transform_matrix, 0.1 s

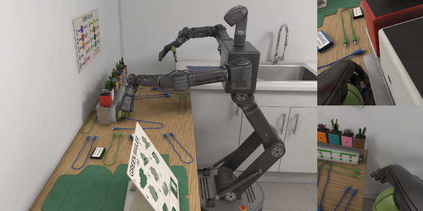R 427 -299 200, 12 41 -90, 96 -27 0, 96, tips 15 -12 123, 21 106 124, 4 106 125, -13 107 122, -28 104 102. L 688 224 15, 41 -15 -90, 7 -98 20, 0, tips 12 -37 105, 18 -58 108, 6 -45 63, -10 -43 56, -22 -42 51. Base. Camera 377 1712 764, 5 -91 -41, -100 -5 -1
right matrix: 0.242 0.963 0.117 0.427 0.872 -0.269 0.409 -0.299 0.426 0.003 -0.905 0.200; gripper: 0.096; thumb: 0.015 -0.012 0.123; index: 0.021 0.106 0.124; middle: 0.004 0.106 0.125; ring: -0.013 0.107 0.122; little: -0.028 0.104 0.102
left matrix: 0.910 0.072 0.409 0.688 0.147 -0.977 -0.154 0.224 0.388 0.200 -0.900 0.015; gripper: 0.000; thumb: 0.012 -0.037 0.105; index: 0.018 -0.058 0.108; middle: 0.006 -0.045 0.063; ring: -0.010 -0.043 0.056; little: -0.022 -0.042 0.051
base: 0.000 0.000 0.000

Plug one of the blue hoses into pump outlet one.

right matrix: 0.243 0.963 0.115 0.428 0.872 -0.269 0.409 -0.300 0.425 0.001 -0.905 0.199
left matrix: 0.908 0.066 0.413 0.698 0.142 -0.977 -0.156 0.222 0.394 0.201 -0.897 0.019; thumb: 0.021 -0.058 0.091; index: 0.023 -0.036 0.092; middle: 0.006 -0.045 0.062; little: -0.021 -0.041 0.052
